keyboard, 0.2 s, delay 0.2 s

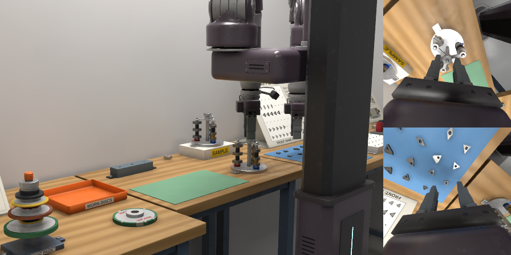R 389 357 1878, 0 100 0, -5 0 -100, 48. L 196 324 1699, 0 100 1, 9 1 -100, 32. Base. Camera 446, 0 17 98, 100 0 0

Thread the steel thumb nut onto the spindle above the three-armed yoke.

R> a35 r1 s10 L> a26 r7 s24 e7 z7
